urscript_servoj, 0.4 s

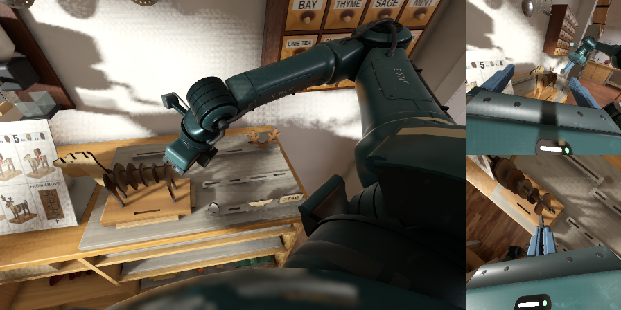R joints 107 58 -106 136 -109 68 61, 404 -163 208, 43 17 -89, 36 -93 0, 5. L joints 37 31 -6 72 -55 86 -72, 539 213 279, 12 -99 10, -99 -12 1, 110. Torso joints 428. Base. Head -40 44. Camera 93 -53 541, 56 -46 -69, -64 -77 0
servoj([1.8638, 1.0139, -1.8509, 2.3690, -1.8998, 1.1825, 1.0654]) # right
rq_move(244) # right
servoj([0.6408, 0.5377, -0.1043, 1.2559, -0.9675, 1.5013, -1.2536]) # left
rq_move(0) # left
set_torso([0.428])
set_base([0.000, 0.000, 0.0000])
set_head([-0.6936, 0.7611])

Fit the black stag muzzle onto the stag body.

servoj([1.9209, 0.6156, -1.7420, 2.0777, -1.7815, 1.3781, 1.4225]) # right
rq_move(255) # right
set_base([0.000, 0.000, 0.0002])
